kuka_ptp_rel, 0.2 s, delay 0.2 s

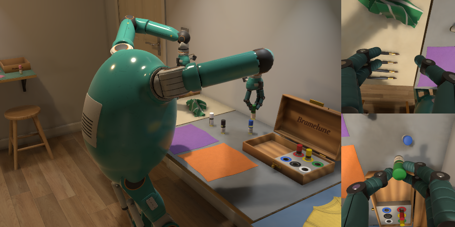R joints 107 50 -91 86 102 -77 55, 536 -130 165, 2 0 -100, 100 0 2, 13, tips 0 -15 145, 12 16 147, -12 13 147. L joints 115 87 -101 115 -75 76 -42, 423 303 203, 0 1 -100, 0 -100 -1, 56, tips 0 37 145, 12 -36 146, -12 -36 146. Torso joints 462. Base. Camera -611 -1341 796, 46 80 -37, 86 -51 -2

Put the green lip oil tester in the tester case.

R: PTP_REL {A1 -1.23, A2 6.78, A3 -0.54, A4 0.44, A5 0.33, A6 0.14, A7 -6.61}
R: GRIP(0.5)
L: PTP_REL {A1 0.19, A2 0.07, A3 0.09, A4 0.03, A5 0.04, A6 0.14, A7 0.03}
L: GRIP(55.4)
